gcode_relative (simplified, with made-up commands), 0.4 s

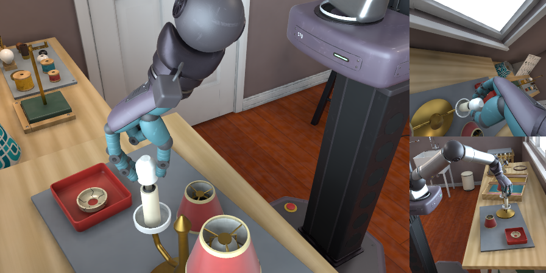R 591 156 229, -8 11 -99, 75 -64 -13, 22, tips 13 27 124, 24 63 125, 5 65 125, -10 43 56, -22 41 51. Base. Camera 732 566 608, -40 -69 -60, -87 50 0

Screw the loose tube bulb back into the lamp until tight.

G91 G1 X0.6 Y-0.4 Z-1.1 A0.2 B0.3 C-44.7 S7.5
